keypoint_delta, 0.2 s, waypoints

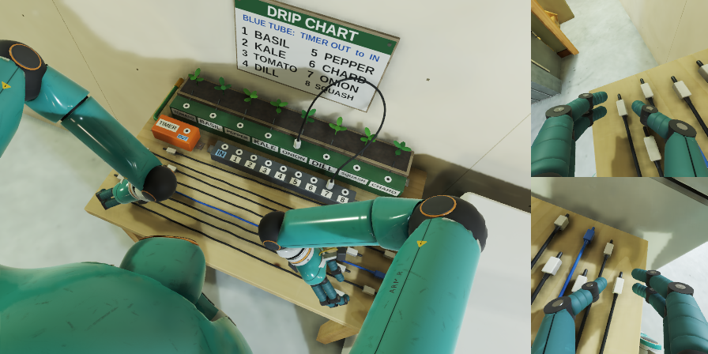R 192 805 159, 64 71 -31, -13 -29 -95, 34, tips 0 -26 146, 12 25 146, -12 25 147. L -347 805 391, -65 71 27, 61 28 74, 34, tips 0 26 145, 12 -25 147, -12 -25 146. Base. Camera 1567, 3 88 48, 100 -3 0

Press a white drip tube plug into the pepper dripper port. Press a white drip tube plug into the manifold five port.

R500500499499499497500502505t500500500i500500500m500500500 L500500499497499497503502504t500499500i500500499m500500500 B500500500
